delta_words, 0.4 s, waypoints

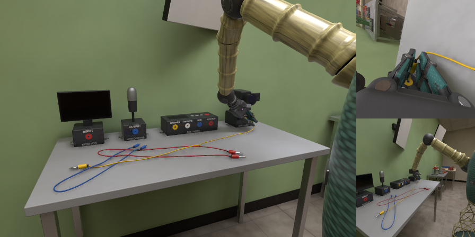R 407 318 1129, 71 67 24, -62 74 -24, 13. Base. Camera 372, 0 26 97, 100 0 0

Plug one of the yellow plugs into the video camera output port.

R left 4 away 9 tipaway 0 close 13 B500500500
